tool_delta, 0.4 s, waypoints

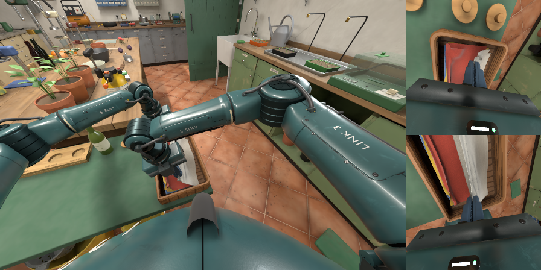R -85 414 232, 25 96 9, 91 -27 32, 3. L -149 414 427, 26 96 8, 91 -27 31, 2. Base. Head 0 45. Camera 1296, 0 71 71, 100 0 0

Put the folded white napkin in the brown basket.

R499474513495500500503 L501473513494500500498 B500500500 E501499
